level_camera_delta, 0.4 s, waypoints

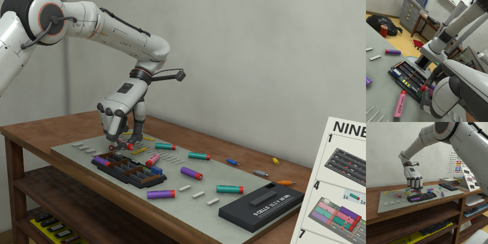R -141 375 1012, 0 100 -3, -58 -2 -82, 2, tips 25 49 154, 26 82 156, 9 64 89, -15 61 79, -31 60 72. Base. Camera 437, 1 28 96, 100 -5 0

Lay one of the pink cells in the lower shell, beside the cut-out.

R480515503500519502498t501508496i501493496m500500500r500500500l501500500 B500500500
